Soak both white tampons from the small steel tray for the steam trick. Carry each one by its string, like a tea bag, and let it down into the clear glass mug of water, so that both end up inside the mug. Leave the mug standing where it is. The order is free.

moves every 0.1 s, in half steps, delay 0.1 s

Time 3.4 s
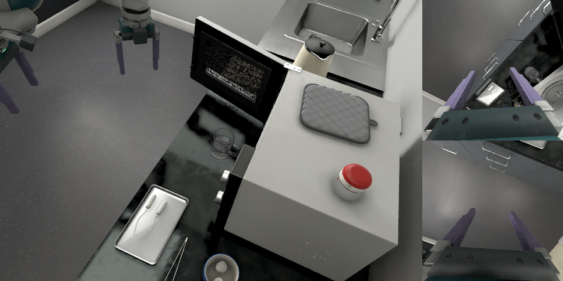C549 R402636396510599507484508402080e342582381 L463638435500600500593500536080e470588489

hold
L501500497500498500500
L504500492496492501500
L511500480488480503500
L520500465479466505500
L527500450472452509500
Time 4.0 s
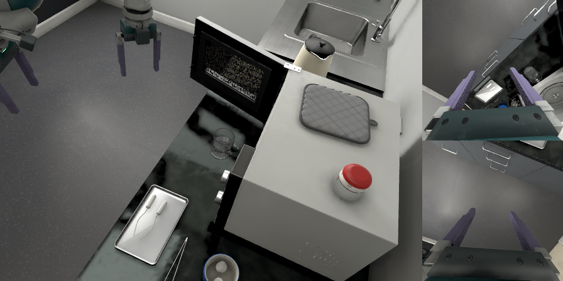C549 R402636396510599507484508402080e342582381 L465638431498600492588505548080e470591489

L534498440467440512500e495552496
L542498430462430519500e492564496
L549498423459420525500e488574486
L554500420458414534500e484580480
L555502414459410543500e479584466
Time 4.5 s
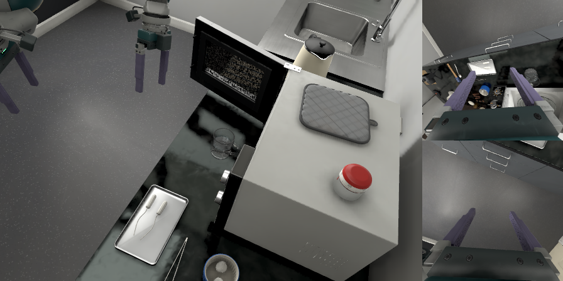C549 R402636396510599507484508402080e342582381 L476637413495591459540539583080e468606487

L552508414460410551500e475580456
L546514408462410557500e470578445
L535520406466414564500e465572434
L523524402471418568500e460564423
L507526401475428570500e458552420
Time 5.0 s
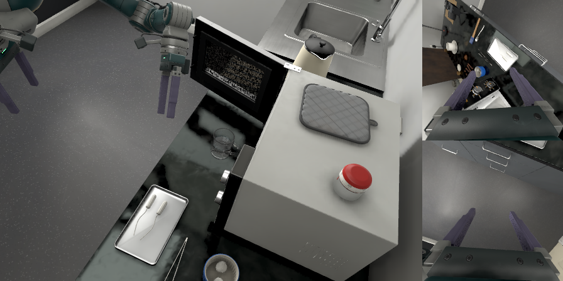C549 R402636396510599507484508402080e342582381 L485641390494572430452559565080e460624472

L492528399481438568500e455542419
L476526398484446566500e454532418
L464520401488454561500e454522422
L457516411491464554500e456512431
L453510421494472548500
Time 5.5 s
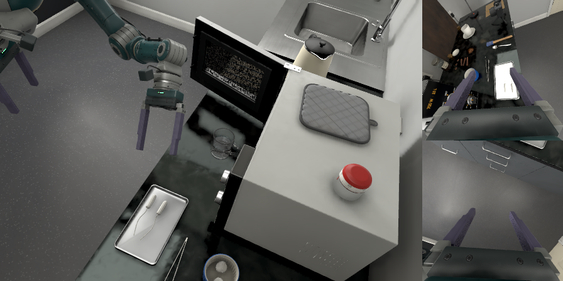C549 R402636396510599507484508402080e342582381 L479647366491559420407523527080e449631453

L454506432497478538500
L461502447499484530500
L472502463499490520500
L485500481498496511500
hold
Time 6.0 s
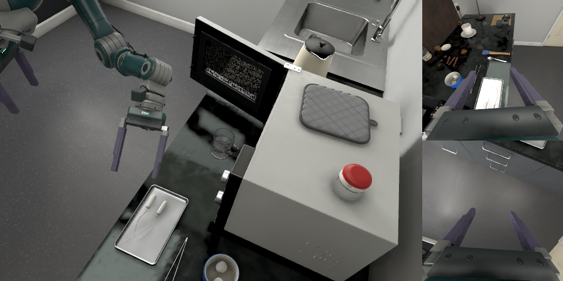C549 R402636396510599507484508402080e342582381 L470648354487555418401500515080e443631444

hold
hold
R500504500 L500504500
R500514500e500514500 L500514500e498514497
R500526500e500528500 L500526500e498528497
R500540500e500540500 L500540500e499542498
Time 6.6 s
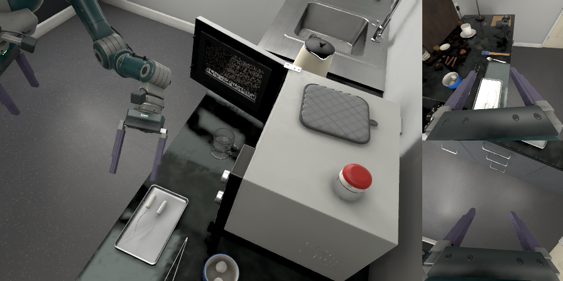C549 R402639396510599507484508402080e342585381 L470650354487555417401500515080e443633444

R500548500e500546500 L500548500e500546500
R500558500e500552500 L500558500e498550501
R500554500e500550500 L500554500e498548501
R500548500e500548500 L500548500e500546500
R500544500e500546500 L500544500e500546500
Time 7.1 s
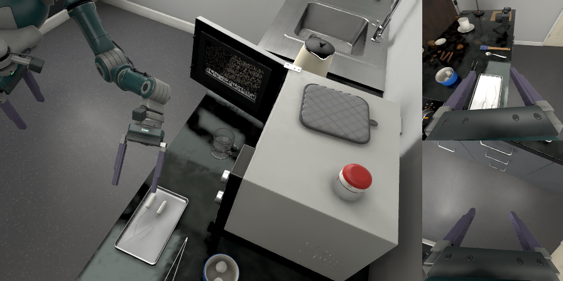C549 R402651396510599507484508402080e342597381 L470663354487555417401500515080e443645444

R500544500e500546500 L500544500e500546500
R500544500e500544500 L500544500e500546500
R500544500e500544500 L500544500e500546500
R500548500e500546500 L500548500e500546500
R500546500e500548500 L500548500e500546500
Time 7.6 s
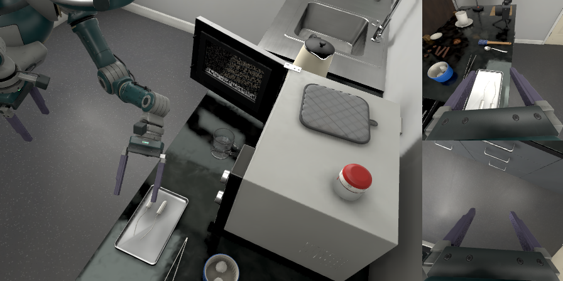C549 R402663396510599507484508402080e342609381 L470675354487555417401500515080e443657444

R500546500e500548500 L500546500e500546500
R500544500e500546500 L500544500e500546500
R500548500e500546500 L500546500e500546500
R500544500e500544500 L500544500e500544500
R500540500e500542500 L500540500e502542499
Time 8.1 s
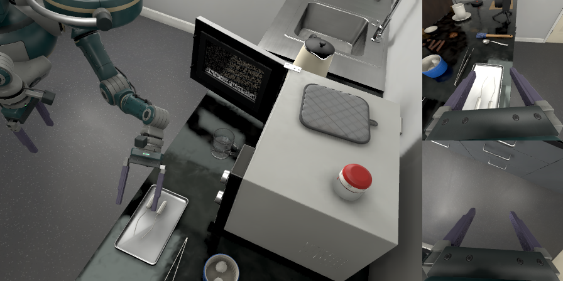C549 R402675396510599507484508402080e342620381 L470686354487555417401500515080e443668444

R500528500e500534500 L500528500e503540498
R500516500e500522500 L500516500e503526498
hold
hold
R500502500
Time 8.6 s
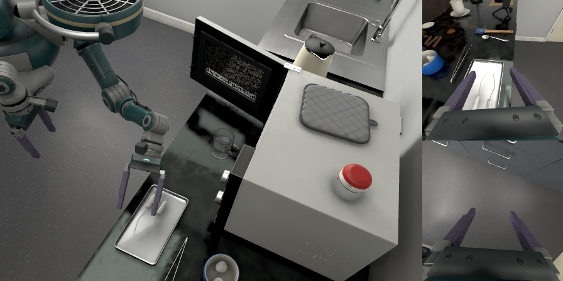C549 R402678396510599507484508402080e342625381 L470690354487555417401500515080e443673444

hold
L500502500
L500502500500500500460
L502504499500500500460
L501508497500500500460
L500514493
L499518491
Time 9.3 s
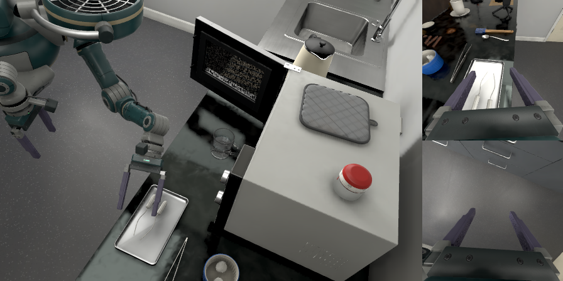C549 R402678396510599507484508402080e342625381 L470691354487555417401500515080e443673444

L499520491
L500520493502498499500
L500520493
L500520493500500500460
L499520491500500500460
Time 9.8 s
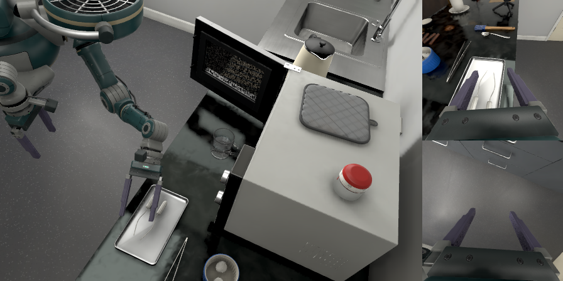C549 R402678396510599507484508402080e342625381 L470696351488555418401500515058e442673442

L499520491500500500463
L499520491
L502520492
L502520492
L500520493
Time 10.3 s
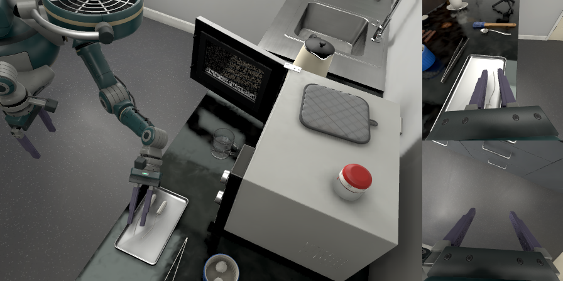C549 R402678396510599507484508402080e342625381 L470701349487555418401500515017e442672441

L499520496
L501520497
L502518499
L500514500
hold
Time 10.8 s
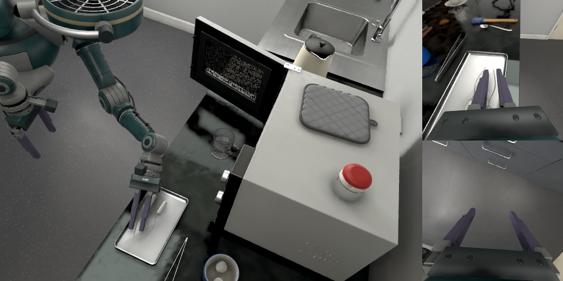C549 R402678396510599507484508402080e342625381 L470705348488555417401500515017e442672440

hold
hold
L497508502503500501483
hold
hold
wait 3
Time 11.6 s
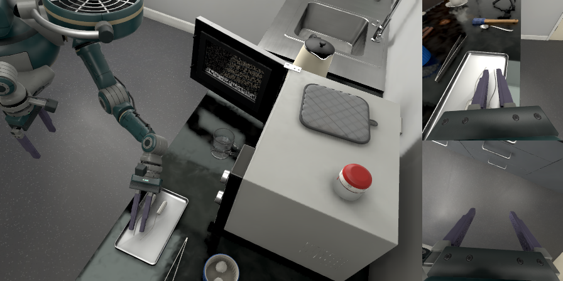C549 R402678396510599507484508402080e342625381 L470705348488555417401500515012e441672440

hold
hold
L499502506
L498490508
L503472515503498501500
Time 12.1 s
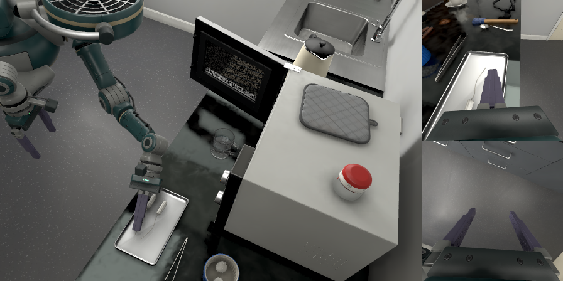C549 R402678396510599507484508402080e342625381 L470705349488555418401500515000e442672441

L506452520502496499500
L512438528501494497500
L514428539501494497500
L519426553502492499500
L522430560502492499500
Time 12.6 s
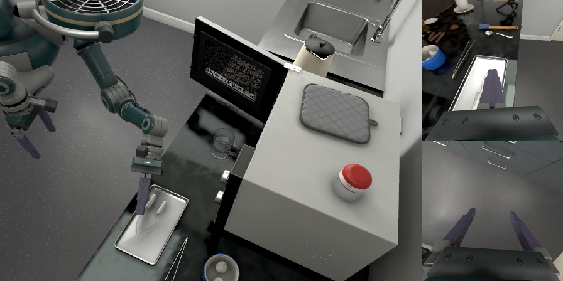C549 R402678396510599507484509402080e342625381 L473690357493556418400502510000e443675445

L524438568501490497500
L524450571501490497500
L523456566501490497500
L522456557502492499500
L516458545502492499500
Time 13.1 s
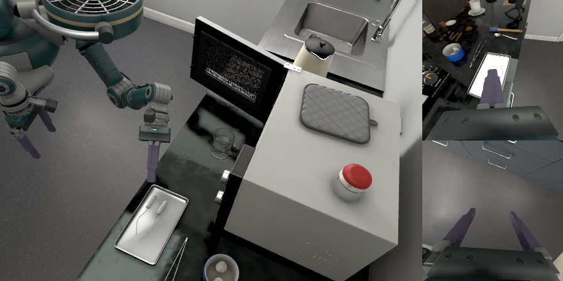C549 R402678396510599507484509402080e342625381 L479677373501557418400504501000e446676453

L512462533502492499500
L507470517
L504472507499498498500
L501480502499498498500
hold
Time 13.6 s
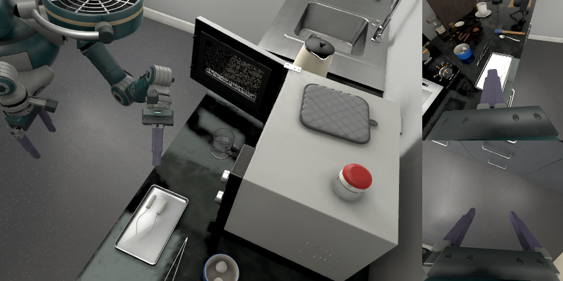C549 R402678396510599507484508402080e342625381 L481669378506557418400505497000e449674453

hold
hold
L494514487501504502517
L489530473499510503500
L484548458499514503500
L480562446497518502500
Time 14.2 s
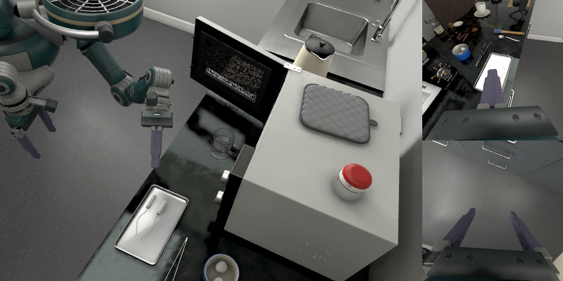C549 R402678396510599507484508402080e342625381 L479672374502557418400504501000e448675452

L478568440497518502500
L476570439498520504500
L477570441498520504500
L477570441498520504500
L480564446497516502500
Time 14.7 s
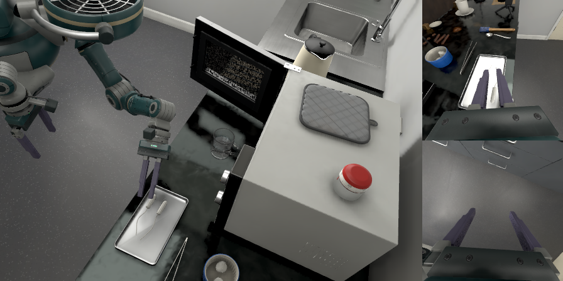C549 R402678396510599507484508402080e342625381 L474689360486555418402501517017e445673446

L482558452497512502500
L488550465498508501500
L494542477
L497532488
L498526494
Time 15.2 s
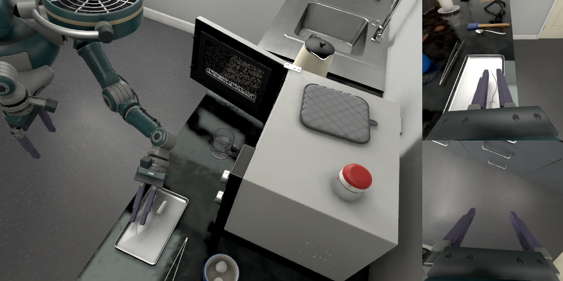C549 R402678396510599507484508402080e342625381 L470703350478554419403500526017e445669439

L501518497500500500500
L502512499
hold
hold
hold
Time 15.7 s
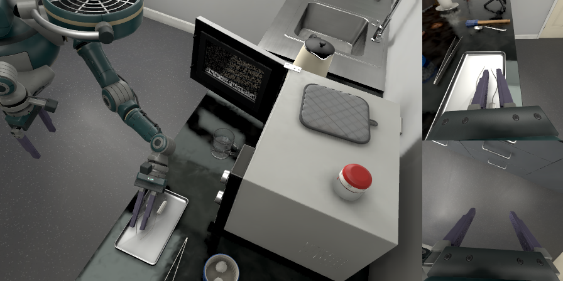C549 R402678396510599507484508402080e342625381 L470705349478554418403500526017e445668439

L499504503503500501483
hold
hold
L498504501500500500500
hold
hold
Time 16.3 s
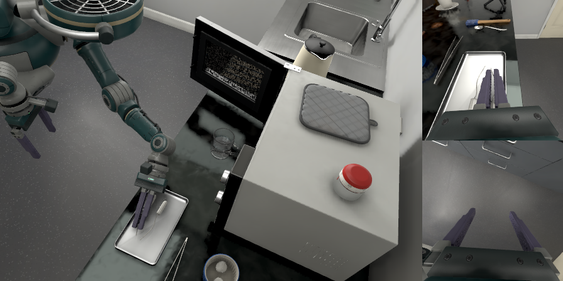C549 R402678396510599507484508402080e342625381 L470705349479554418403500525000e445668439

hold
hold
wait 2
L498498504
L500488507
L503470512502498499500
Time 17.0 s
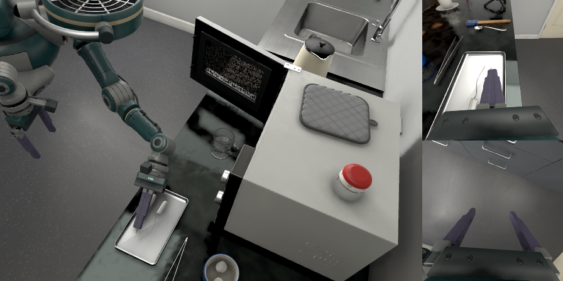C549 R402678396510599507484508402080e342625381 L470705350478554419403500526000e445668439

L508452519502496499500
L509440528502494499500
L513432537501490497500
L518430548501488497500e510518537
L520434559502488496500
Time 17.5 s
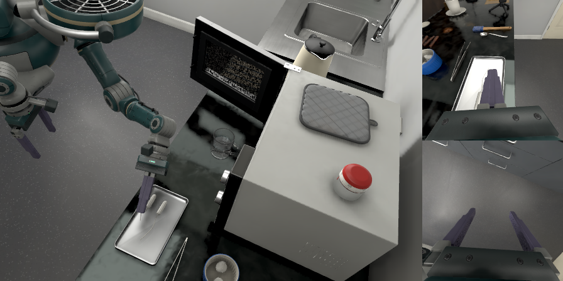C549 R402678396510599507484509402080e342625381 L473690358485555418402502519000e445673446

L523442566502486496500
L523452566502486496500
L523458562501486497500
L522458553501486497500
L516460542501488497500
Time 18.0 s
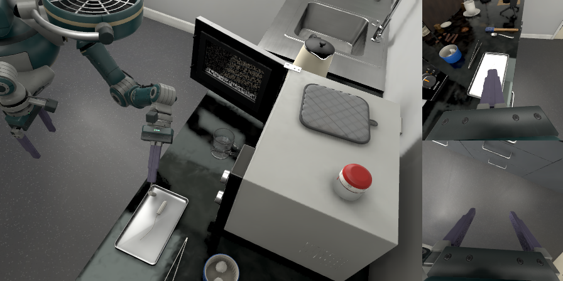C549 R402678396510599507484509402080e342625381 L479677374498557418400505506000e448676455

L511464527502490499500
L506470515502494499500
L503474505502496499500
L501482502
L500490500
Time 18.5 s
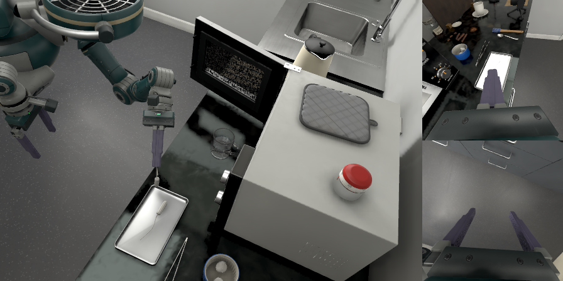C549 R402678396510599507484508402080e342625381 L481670378503558418400506501000e450674455

hold
hold
hold
hold
hold
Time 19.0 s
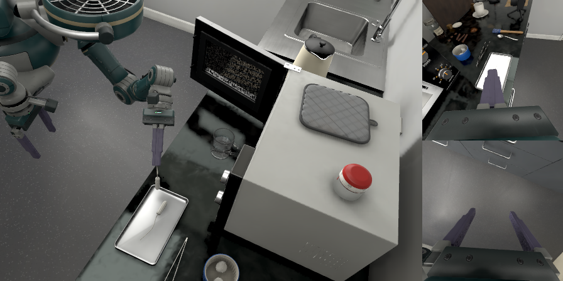C549 R402678396510599507484508402080e342625381 L481670378503558418400506501000e450674455

hold
hold
hold
L510492508499496498500
L522484519501490497500
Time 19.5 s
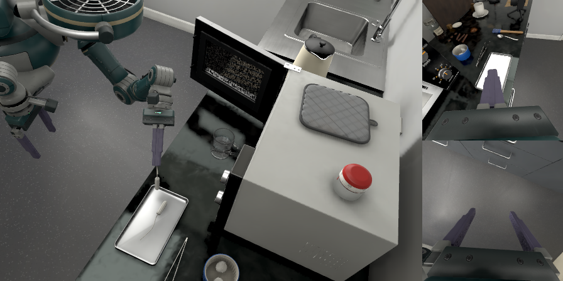C549 R402678396510599507484508402080e342625381 L481669378504557418400506500000e450674455

L540474533502484496500
L551466543503478493500
L567458556504472492500
L577450564504468492500
L583448569505466489500
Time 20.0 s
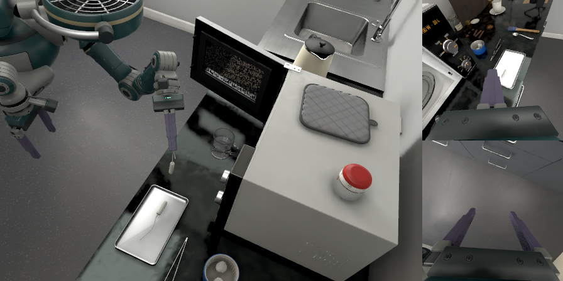C549 R402678396510599507484509402080e342625381 L495660389523559422403512480000e456669458

L584450571505464489500
L586458572505464489500e530470526
L588464576505462489500e525472529
L586474577505462489500e519478528
L581484573505464489500e512484525
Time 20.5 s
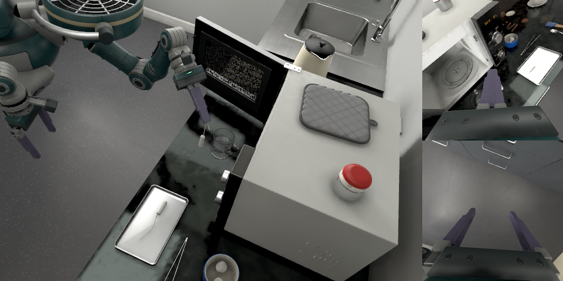C549 R402678396510599507484509402080e342625381 L517650408550558436415521452000e463662464

L570498564504470492500
L557510556504474492500
L543524541503480493500e491518504
L529536529502486496500e483526492
L517548515
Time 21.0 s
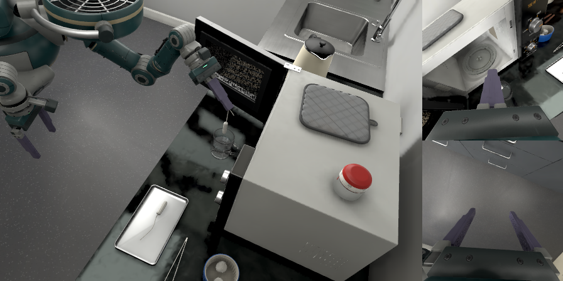C549 R402679396510599507484509402080e342625381 L530654420565557450427527437000e462664466

L508556509
L503564505
L502564506500498500500
L502564506
L504560507
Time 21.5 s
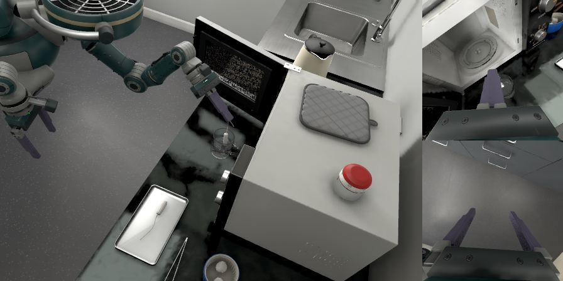C549 R402678396510599507484508402080e342625381 L532669422566557451428527436000e455673468

L503552505
L502540503
L501530502
L501520502
L501510502
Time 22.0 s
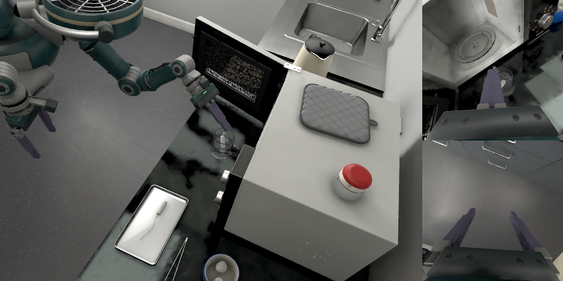C549 R402678396510599507484508402080e342625381 L533678423566557451429527436000e451677469

L500504500
hold
hold
hold
hold
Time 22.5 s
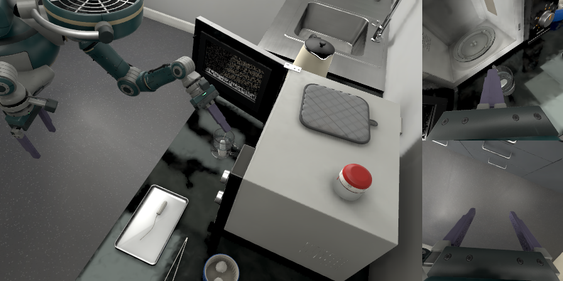C549 R402678396510599507484508402080e342625381 L533679423566557451429527436000e450677469

L500500500500500500517
hold
hold
hold
hold
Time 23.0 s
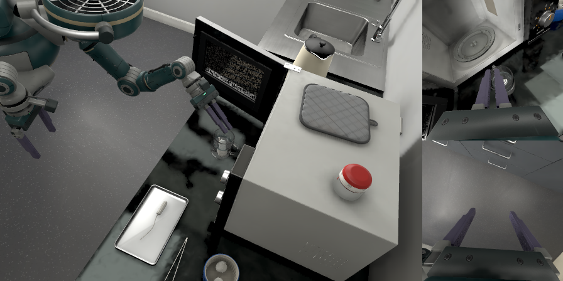C549 R402678396510599507484508402080e342625381 L533679423566557451429527436017e450677469

hold
L498496497
L493490490500502500500e505496504
L485484478498506501500
L476482465498510504500
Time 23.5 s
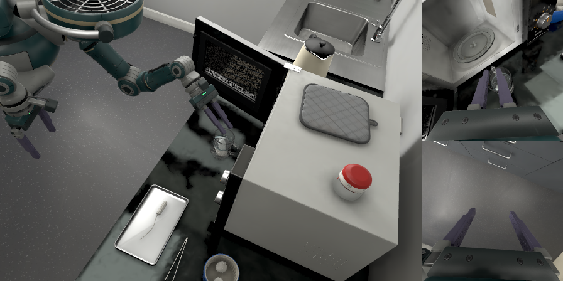C549 R402678396510599507484508402080e342625381 L531677421565557450427527437017e451676469

L464482447496516505500
L454482432496520505500
L446488421496526508500
L440498412494530509500
L439508411492532510500
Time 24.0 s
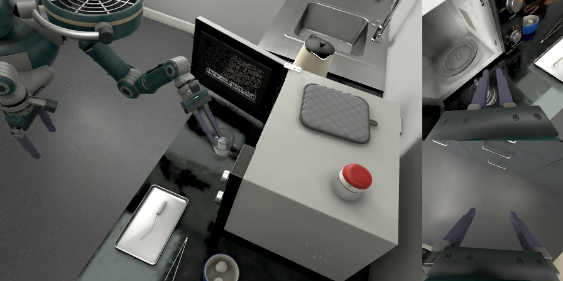C549 R402678396510599507484508402080e342625381 L519674404551558437416521450017e451675462

L437518410492532510500e491502477
L436524413494530509500
L437532415494530509500
L437538415494530509500
L437542417494530509500
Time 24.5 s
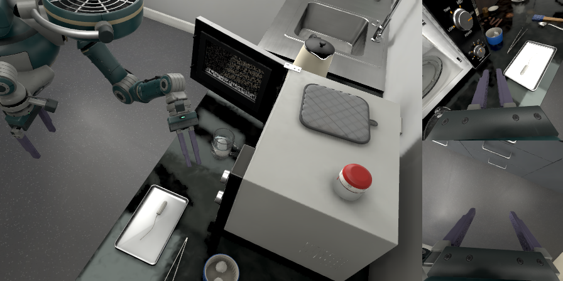C549 R402678396510599507484508402080e342625381 L503681382528558423404511473017e448676456

L437542417494528509500
L438542419494528509500
L439542418494528509500
L440542420493526507500
L446538428495522506500
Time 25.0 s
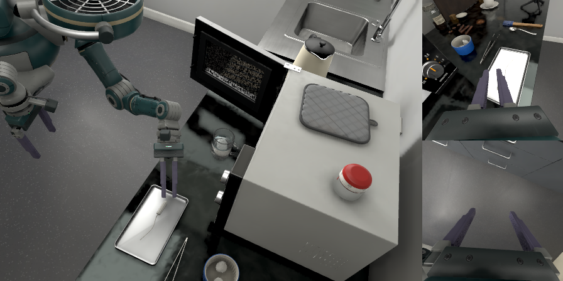C549 R402678396510599507484508402080e342625381 L488691362504555417400503497017e445674447

L454532439496518505500
L466526453498514504500
L475518466498510504500
L485512481
L493506493500502500500
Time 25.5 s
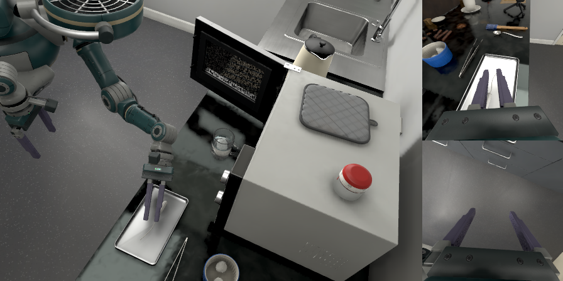C549 R402678396510599507484508402080e342625381 L479697351493553415400500508017e444670440

L499502498
hold
hold
hold
hold
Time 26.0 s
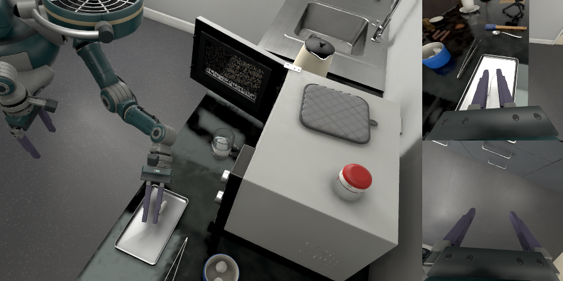C549 R402678396510599507484508402080e342625381 L479697350493553416400500508017e444670440

L501508497
L500516493
L499524488498500501500
L501528487
L500530490
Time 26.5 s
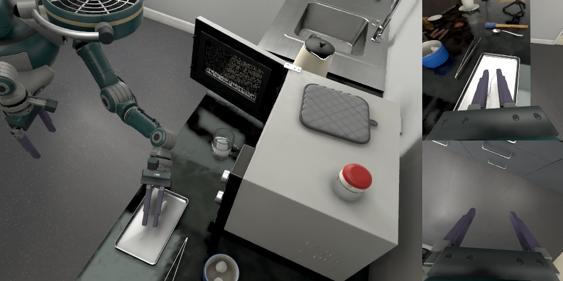C549 R402678396510599507484508402080e342625381 L479702348493552415400499508017e444669439

L501524494
L499518498
L500512500
L500508500
hold
